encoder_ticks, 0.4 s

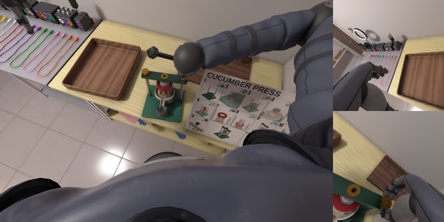R joints 86 40 -100 132 48 -103 121, 437 -155 212, 0 0 -100, 87 -50 0, 23, tips 15 27 125, 25 64 125, 6 64 125, -10 43 56, -22 42 51. L joints 96 55 -69 108 67 -98 62, 552 269 430, 1 0 -100, -97 -26 -1, 96, tips 15 12 123, 21 -106 124, 4 -106 125, -13 -107 122, -28 -104 102. Torso joints 770. Base. Head -12 66. Camera 108 -12 658, 40 -8 -91, -21 -98 0
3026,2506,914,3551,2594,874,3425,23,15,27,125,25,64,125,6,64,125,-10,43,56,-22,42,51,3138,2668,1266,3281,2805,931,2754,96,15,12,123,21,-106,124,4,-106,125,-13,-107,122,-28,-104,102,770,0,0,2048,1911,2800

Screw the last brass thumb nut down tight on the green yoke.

3044,2618,886,3600,2520,1084,3156,33,15,21,125,25,69,125,6,71,125,-10,41,58,-22,41,53,3139,2667,1266,3283,2805,928,2756,96,15,12,123,21,-106,124,4,-106,125,-13,-107,122,-28,-104,102,770,0,0,2048,1911,2799
